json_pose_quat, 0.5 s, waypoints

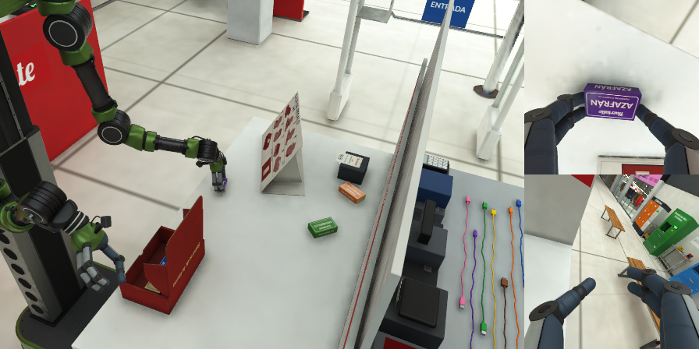R 583 -333 412, 80 -46 -39, -17 -79 59, 43, tips 0 -31 145, 12 30 147, -12 29 147. L 474 475 20, 20 5 -98, -27 96 0, 63, tips 0 40 145, 12 -41 146, -12 -41 147. Base. Camera 1084 -783 1261, -25 72 -65, 93 37 6
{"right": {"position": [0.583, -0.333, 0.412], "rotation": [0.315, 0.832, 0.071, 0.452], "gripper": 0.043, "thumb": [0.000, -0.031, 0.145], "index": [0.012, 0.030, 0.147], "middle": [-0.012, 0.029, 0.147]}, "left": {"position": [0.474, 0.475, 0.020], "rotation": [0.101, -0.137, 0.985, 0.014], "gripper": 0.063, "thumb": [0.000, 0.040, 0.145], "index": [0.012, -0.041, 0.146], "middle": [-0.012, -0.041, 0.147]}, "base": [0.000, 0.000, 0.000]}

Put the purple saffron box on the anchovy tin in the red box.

{"right": {"position": [0.583, -0.333, 0.411], "index": [0.012, 0.031, 0.147], "middle": [-0.012, 0.030, 0.147]}, "left": {"position": [0.492, 0.428, 0.100], "rotation": [0.118, -0.022, 0.988, 0.098], "gripper": 0.048, "thumb": [0.000, 0.027, 0.144], "index": [0.012, -0.029, 0.146], "middle": [-0.012, -0.028, 0.145]}}
